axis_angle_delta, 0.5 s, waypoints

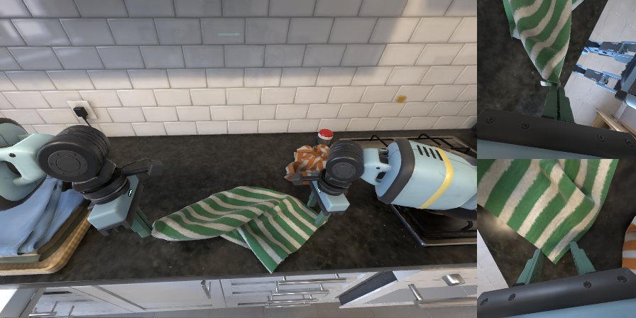R 426 -230 945, 0 1 -100, 100 8 0, 49. L 327 208 1034, -12 -19 -97, -95 -25 17, 2. Base. Head 0 42. Camera 143 0 1411, 74 0 -67, 0 -100 0

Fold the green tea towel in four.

right position: 0.0 0.0 -1.9; rotation: -0.42 0.65 0.64 0.6
left position: 0.0 0.0 0.0; rotation: -0.20 0.98 0.10 0.1; gripper: 0.0
base: 0.0 0.0 0.0
